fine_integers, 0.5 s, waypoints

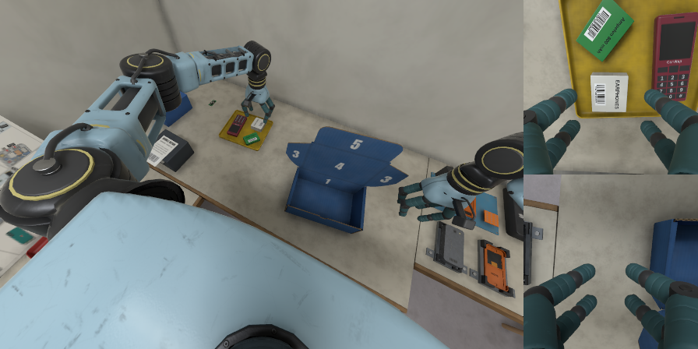R 413 -259 146, -12 -3 -99, -19 98 0, 29, tips 19 -23 131, 19 22 131, -19 23 131, -19 -23 131. L 581 306 74, 0 0 -100, -5 100 0, 65, tips 19 41 131, 19 -41 131, -19 -41 131, -19 41 131. Base. Head 29 63. Camera 110 30 601, 40 22 -89, 48 -88 0
41344,-25879,14603,2835,-30075,224,2888,1855,-2266,13125,1857,2243,13130,-1857,2268,13117,-1857,-2293,13120,58103,30573,7426,759,-31358,34,6531,1857,4064,13133,1857,-4086,13121,-1857,-4099,13126,-1857,4069,13123,0,0,0,4992,10980

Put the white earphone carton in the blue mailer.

41358,-25878,14593,2838,-30085,211,2942,1855,-2276,13142,1857,2281,13138,-1857,2307,13126,-1857,-2332,13129,58130,30469,2006,626,-31412,-20,6329,1857,3963,13133,1857,-3981,13122,-1857,-3997,13126,-1857,3966,13123,-9,-18,2,4988,10972
